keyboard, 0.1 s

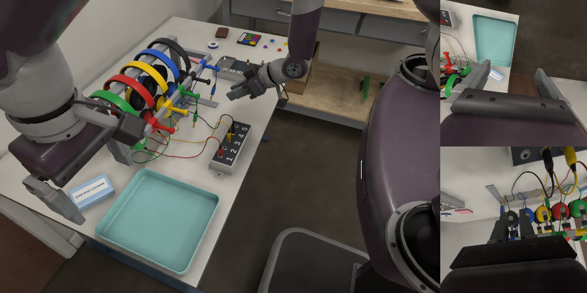R 36 523 666, -70 65 30, -39 0 -92, 25. L -176 319 203, 0 100 0, -41 0 -91, 94. Base. Camera 673, -1 76 65, 100 1 0

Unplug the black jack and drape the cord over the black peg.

R> d5 f5 s19
